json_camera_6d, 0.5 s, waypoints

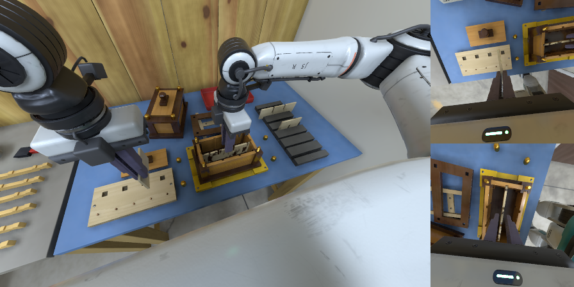R 38 5 468, 1 59 81, 30 77 -56, 20. L -175 67 333, 1 58 81, 95 -25 17, 5. Base. Head -19 54. Camera 1339, 0 -59 -81
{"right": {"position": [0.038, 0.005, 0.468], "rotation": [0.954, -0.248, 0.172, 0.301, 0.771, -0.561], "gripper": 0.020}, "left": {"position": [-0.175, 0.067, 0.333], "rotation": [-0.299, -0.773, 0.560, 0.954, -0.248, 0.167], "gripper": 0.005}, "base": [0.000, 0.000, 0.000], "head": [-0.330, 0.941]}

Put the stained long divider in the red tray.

{"right": {"position": [0.037, 0.020, 0.488], "rotation": [0.955, -0.239, 0.173, 0.295, 0.773, -0.562], "gripper": 0.000}, "left": {"position": [-0.178, 0.070, 0.333], "rotation": [-0.299, -0.772, 0.561, 0.954, -0.240, 0.178], "gripper": 0.000}, "base": [0.000, 0.000, 0.000], "head": [-0.329, 0.941]}
